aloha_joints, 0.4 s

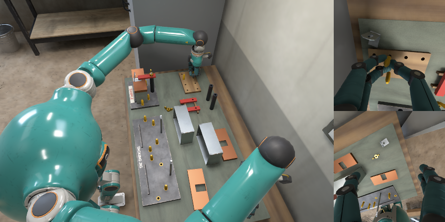R joints 127 56 -75 62 -78 105 -37, 614 -206 197, 0 0 -100, -27 -96 0, 126, tips 0 -75 146, 12 74 147, -12 74 147. L joints 110 78 -82 66 -83 90 -73, 595 459 57, -1 9 -100, 9 -99 -9, 0, tips 0 7 145, 12 -13 148, -12 -2 144. Torso joints 387. Base. Camera 350 -397 854, 8 61 -79, 99 -11 1
[1.916, 1.365, -1.436, 1.148, -1.454, 1.576, -1.269, 0.00, 0.000, 0.007, 0.145, 0.012, -0.013, 0.148, -0.012, -0.002, 0.144, 2.224, 0.976, -1.315, 1.090, -1.357, 1.840, -0.650, 1.00, 0.000, -0.075, 0.146, 0.012, 0.074, 0.147, -0.012, 0.074, 0.147, 0.387, 0.000, 0.000, 0.000]

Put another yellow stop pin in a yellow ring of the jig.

[1.997, 1.408, -1.401, 1.336, -1.448, 1.672, -1.133, 0.00, 0.000, -0.003, 0.140, 0.012, 0.000, 0.143, -0.012, 0.000, 0.143, 2.223, 0.977, -1.315, 1.092, -1.357, 1.840, -0.650, 1.00, 0.000, -0.075, 0.146, 0.012, 0.074, 0.147, -0.012, 0.074, 0.147, 0.387, 0.000, 0.000, 0.000]
